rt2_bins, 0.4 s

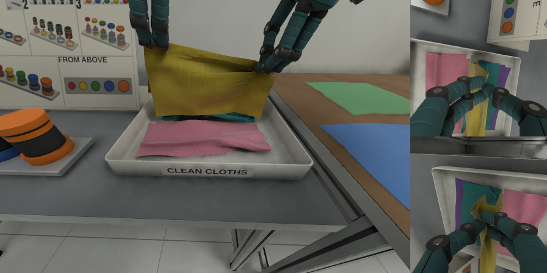R 484 -112 138, 33 23 -92, -94 -5 -35, 0, tips 0 0 144, 12 10 147, -12 16 144. L 449 76 172, 33 23 -92, 94 4 34, 0, tips 0 13 143, 12 1 143, -12 4 144. Base. Head 0 40. Camera 190 0 198, 77 0 -64, 0 -100 0

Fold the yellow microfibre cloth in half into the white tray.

0 128 129 122 126 128 128 255 128 128 128 128 128 128 128 128 128 128 128 121 126 128 128 255 128 128 128 128 128 128 128 128 128 128 128 128 128 128
